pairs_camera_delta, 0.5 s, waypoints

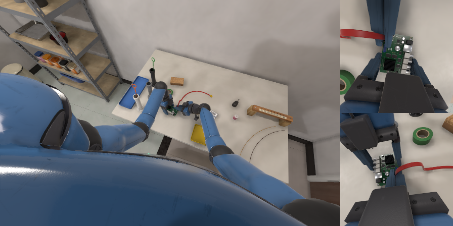R 56 -39 950, -68 -7 73, 51 -77 39, 5. L -5 -30 965, 22 56 80, -50 77 -39, 73. Camera 861, 0 -46 -89

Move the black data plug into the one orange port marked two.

R: position x=+1 y=+0 z=+2 rotation rx=-0.2 ry=+0.0 rz=+0.0 grip=+17 | L: position x=+0 y=+7 z=+7 rotation rx=-0.5 ry=+0.1 rz=+0.4 grip=-10
